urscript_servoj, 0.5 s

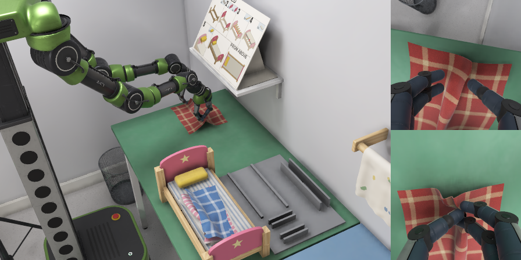R joints -25 33 49 -21 -47 -146, 662 21 41, -2 -1 -100, -100 -2 2, 0, tips 0 3 142, 12 14 144, -12 1 146. L joints -3 22 66 -8 -49 -168, 663 198 40, -2 0 -100, 100 10 -2, 34, tips 0 26 145, 12 -25 146, -12 -25 147. Torso joints 678. Base. Camera 30 -1582 1292, 27 75 -61, 91 -40 -8
servoj([-0.4415, 0.5675, 0.8525, -0.3707, -0.8180, -2.5494]) # right
rq_move(255) # right
set_thumb([0.000, 0.003, 0.142]) # right
set_index([0.012, 0.014, 0.144]) # right
set_middle([-0.012, 0.001, 0.146]) # right
servoj([-0.0603, 0.3762, 1.1564, -0.1356, -0.8579, -2.9330]) # left
rq_move(187) # left
set_thumb([0.000, 0.026, 0.145]) # left
set_index([0.012, -0.025, 0.146]) # left
set_middle([-0.012, -0.025, 0.147]) # left
set_torso([0.678])
set_base([0.000, 0.000, 0.0000])

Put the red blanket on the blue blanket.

rq_move(254) # right
set_thumb([0.000, 0.019, 0.132]) # right
set_index([0.012, 0.006, 0.141]) # right
set_middle([-0.012, -0.016, 0.137]) # right
servoj([-0.0623, 0.3876, 1.1105, -0.1455, -0.8147, -2.9219]) # left
set_middle([-0.012, -0.025, 0.146]) # left
